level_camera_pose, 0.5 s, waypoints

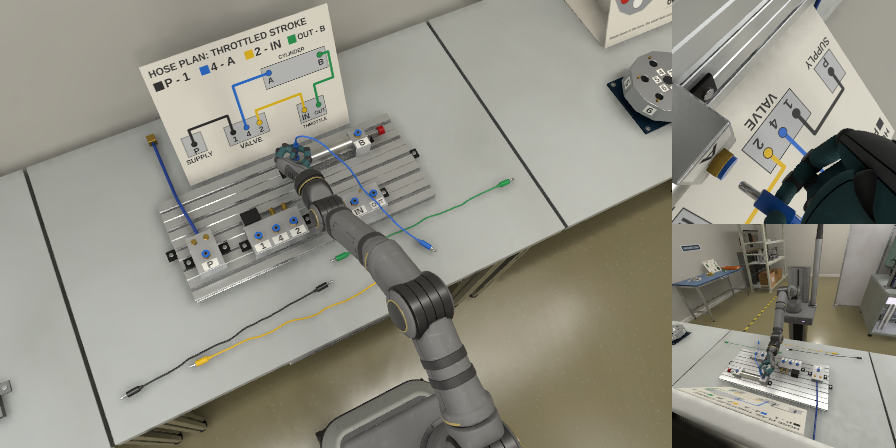R -42 1086 636, 17 26 95, -98 1 18, 2, tips 14 28 91, 16 47 93, 5 38 53. Camera 2048, 4 92 38, 100 -4 0
R490771409517526595402501518002t500500500i500500500m500500500

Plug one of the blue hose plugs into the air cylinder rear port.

R489773408518527595402501518000t502517490i503484488
